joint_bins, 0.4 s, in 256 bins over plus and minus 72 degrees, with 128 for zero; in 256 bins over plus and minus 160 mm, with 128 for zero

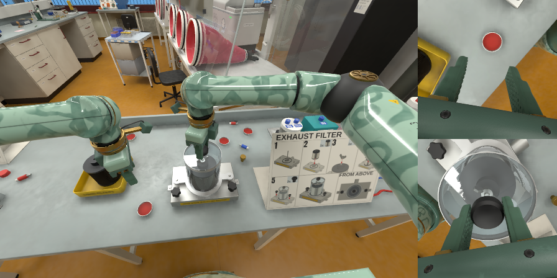R joints 95 15 -94 92 123 -104 45, 449 -17 232, 0 0 -100, 91 -42 0, 37. L joints 98 49 -100 120 118 -99 33, 394 195 220, 0 0 -100, -94 -35 0, 50. Torso joints 399. Base. Camera 127 -7 617, 69 -7 -72, -9 -100 0

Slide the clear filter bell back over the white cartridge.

126 128 127 128 125 129 127 46 128 128 128 128 128 128 128 116 128 128 128 128
